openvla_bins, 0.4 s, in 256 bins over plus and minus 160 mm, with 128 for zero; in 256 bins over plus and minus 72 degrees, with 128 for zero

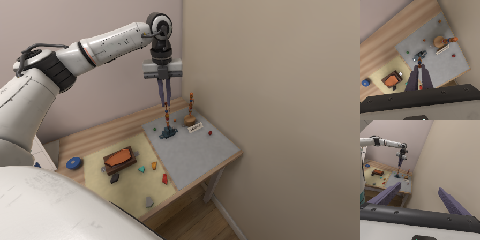R 393 59 -18, -27 -36 89, 89 -45 9, 128. L -58 -72 545, 0 73 68, 99 -8 8, 11. Base. Head 28 43. Camera 520, 0 -74 -68

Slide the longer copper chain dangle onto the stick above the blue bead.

128 128 128 128 128 128 255 128 132 132 128 128 128 16 128 128 128 128 128
